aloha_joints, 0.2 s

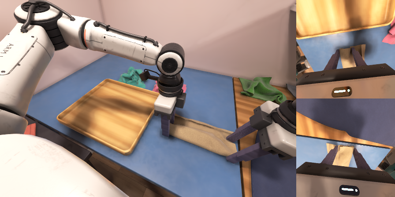R joints 107 36 -107 104 109 -68 -34, 440 -86 16, -2 24 -97, -99 -12 -1, 64. L joints 111 38 -109 113 103 -73 -12, 409 123 15, 2 -9 -100, 99 12 1, 50. Torso joints 201. Base. Head 32 42. Camera 141 44 397, 63 39 -67, 53 -85 0
[1.929, 0.667, -1.905, 1.979, 1.802, -1.277, -0.209, 0.39, 1.863, 0.628, -1.871, 1.813, 1.905, -1.188, -0.594, 0.50, 0.201, 0.000, 0.000, 0.000, 0.558, 0.733]

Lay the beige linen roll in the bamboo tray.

[1.924, 0.669, -1.905, 1.972, 1.809, -1.277, -0.220, 0.37, 1.863, 0.628, -1.871, 1.813, 1.905, -1.189, -0.594, 0.47, 0.201, 0.000, 0.000, 0.000, 0.561, 0.733]
